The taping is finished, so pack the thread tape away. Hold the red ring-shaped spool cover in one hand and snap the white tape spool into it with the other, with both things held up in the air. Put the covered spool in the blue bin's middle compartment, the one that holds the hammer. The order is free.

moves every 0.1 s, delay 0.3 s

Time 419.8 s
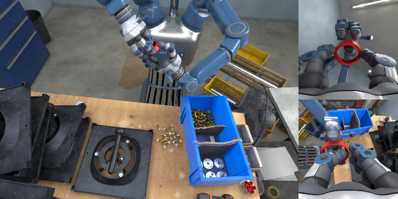C556 R500606376556575465470480407008t500483616i516511620m484516617e461565472 L506613381433427510573432491051t500538616i516465617m484464617e599628424

R499499501
R496494501
R491489502
R487486502
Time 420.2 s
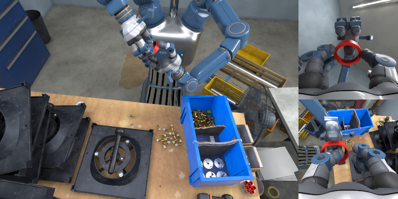C556 R500606376556575465470480407016t500480616i516518618m484518618e461565472 L506613381433427510573432491051t500538616i516465617m484464617e599628424

R486485503
R491490502
R497496501 Li498508498m502508498
hold
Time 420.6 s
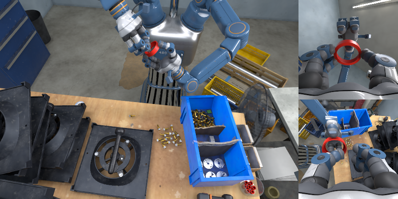C556 R496601377556575465470480407016t500480616i516518618m484518618e460565473 L506613381433427510573432491051t500538616i516465617m484464617e599628424

R500499500
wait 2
R494501502499498502500t500498500i500503500m501503500
R486504503499495503500t500492500i500508500m501508500
R475507505498490505500t500487500i500514500m500514500
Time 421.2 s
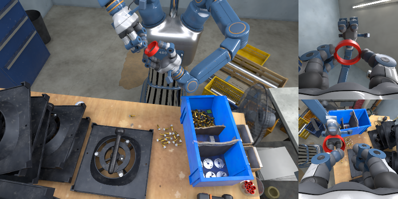C556 R494599377556575465470480407016t500480616i516518618m484518618e460564473 L506613381433427510573432491051t500538616i516465617m485464617e599628424

R466510506497486507500t500483500i500518500m500517500
R457512507496482508500t500481500i500520500m500520500
R451514509496480510500t500481500i500519500m500519500
R449516510496479510500t500487500
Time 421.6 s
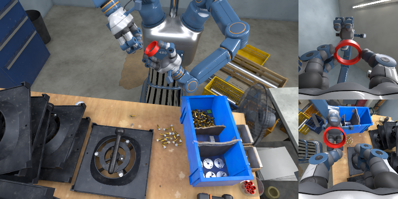C556 R488601378555577468479477405027t500474616i516524618m485524618e458566472 L506613381433427510573432491051t500538616i516465617m485464617e599628424

R450517509496478510500
R453521509496478511500
R456526508495479511500
R461532508495479511500
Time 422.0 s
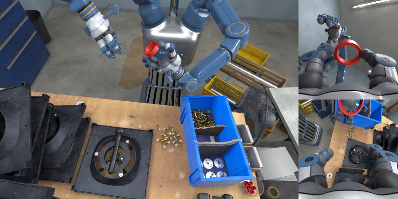C556 R468607382552583479510470405066t500454616i516543618m485543618e453572468 L506613381433427510573432491051t500538616i516465617m485464617e599628424

R465538508496478511500
R468542508496478511500e487516499
R469543507495479511500
R469544508495479511500
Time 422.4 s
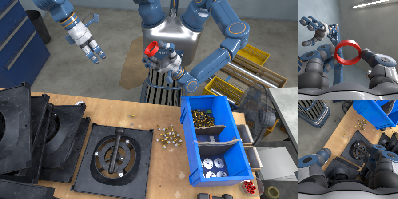C556 R448618385544589489544468416073t500452616i516547618m485547618e448580464 L506613381433427510573432491051t500538616i516465617m485464617e599628424

R470544508496479510500
R470544507496479510500
R469543507495479511500
R470543508495478511500
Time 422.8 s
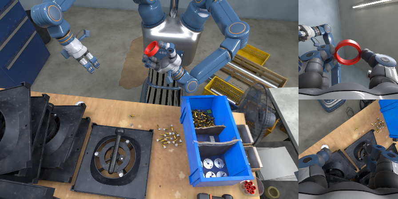C556 R434638388531595495573473438073t500451616i516547618m485547618e443587464 L506613381433427510573432491051t500538616i516465617m485464617e599629424

R470543508495479511500
R471544506495480510500
R473544505496482509500
R478543502497486507500
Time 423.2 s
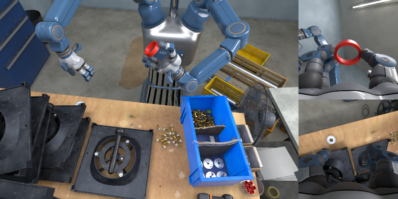C556 R421657392517598497593483467073t500451616i516547618m485547618e438592465 L506613381433427510573432491051t500538616i516465617m485464617e599629424

R482543498498490505500
R487542493498495503500
R491540491499498502500
R494534492
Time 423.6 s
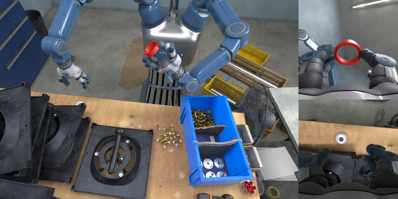C556 R410676394506600494600494493073t500451616i516547618m485547618e434599466 L506613381433427510573432491051t500538616i516465617m485464617e599629424

R496526494
R498516496
R499508498
hold
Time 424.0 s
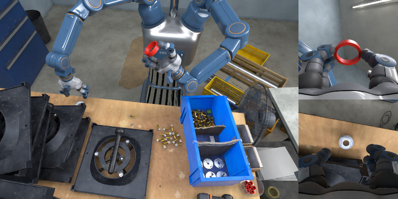C556 R405694390503600493600497499073t500451616i516547618m485547618e433613460 L506613381433427510573432491051t500538616i516465617m485464617e599629424

R500500500
hold
hold
R500504499t500505500i500495500m500496500
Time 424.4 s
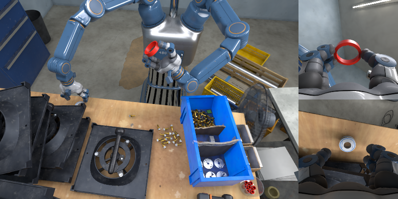C556 R404699389503600493600497499073t500451616i516547618m485547618e434618459 L506613381433427510573432491051t500538616i516465617m485464617e599629424

R500510498
R500518497m500496500
R499523496t500505500i500495500m500495500
R499522497t500505500i500495500m500495500
R499518499t500505500i500495500m500495500
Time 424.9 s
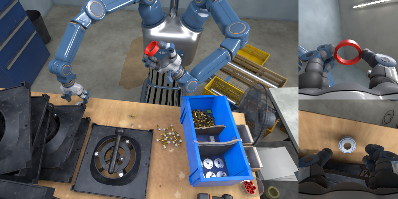C556 R404702388503600493600497499067t500455616i516544618m485545618e435620458 L506613381433427510573432491051t500538616i516465617m485464617e599629424

R500512500t500505500i500495500m500495500
R500507500t500505500i500494500m500494500
R500503500t500506500i500494500m500494500
Rt500506500i500494500m500494500
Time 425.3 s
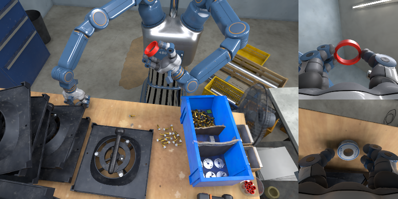C556 R404711387503600493600497499057t500460616i516539618m485540618e437630455 L506613381433427510573432491051t500538616i516465617m485464617e599629424

Rt500506500i500494500m500494500
Rt500501500i500494500m500499500
Rt500503499i500497499m500497499
R500500501t500508497i500495498m500493498 Lt500491498i497508498
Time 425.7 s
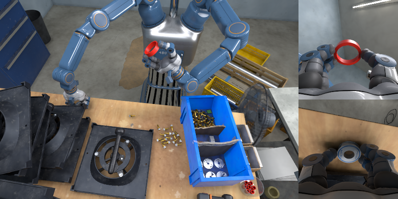C556 R404712387503600493600497499047t500465616i516533618m485535618e438632455 L506613381433427510573432491051t500538616i516465617m485464617e599629424

Rt500513495i500492496m500490496
R500499501t500514495i500491496m500489496
R500496500i500490497
R500491500t500512496
R501482501
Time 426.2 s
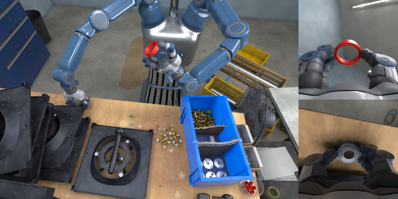C556 R404712387503600493600497499044t500466616i516532617m484533617e438632455 L506613381433427510573432491051t500538616i515465617m485464617e599629424

R502472503
R504463507
R509457511500501499500
R515452512501503498500e494454517
